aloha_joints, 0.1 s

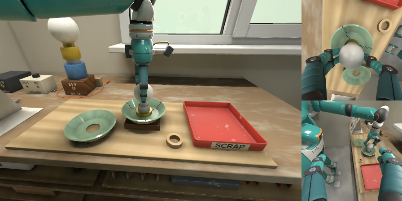R joints 34 66 7 119 126 -78 47, 367 -178 345, -1 89 -46, 100 2 3, 126, tips 0 -75 146, 12 74 147, -12 74 147. L joints 81 37 -58 82 -107 96 -106, 530 96 117, 1 1 -100, -96 -27 -1, 51, tips 0 35 145, 12 -34 146, -12 -33 146. Torso joints 458. Base. Head 9 29. Camera 196 15 279, 86 14 -49, 16 -99 0
[1.420, 0.650, -1.010, 1.440, -1.867, 1.670, -1.850, 0.40, 0.000, 0.035, 0.145, 0.012, -0.034, 0.146, -0.012, -0.033, 0.146, 0.594, 1.144, 0.128, 2.084, 2.203, -1.361, 0.813, 1.00, 0.000, -0.075, 0.146, 0.012, 0.074, 0.147, -0.012, 0.074, 0.147, 0.458, 0.000, 0.000, 0.000, 0.165, 0.510]

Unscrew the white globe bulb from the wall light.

[1.403, 0.633, -0.978, 1.434, -1.897, 1.690, -1.383, 0.29, 0.000, 0.016, 0.141, 0.012, -0.021, 0.144, -0.012, -0.020, 0.144, 0.596, 1.144, 0.127, 2.081, 2.203, -1.362, 0.813, 1.00, 0.000, -0.075, 0.146, 0.012, 0.074, 0.147, -0.012, 0.074, 0.147, 0.457, 0.000, 0.000, 0.000, 0.167, 0.509]
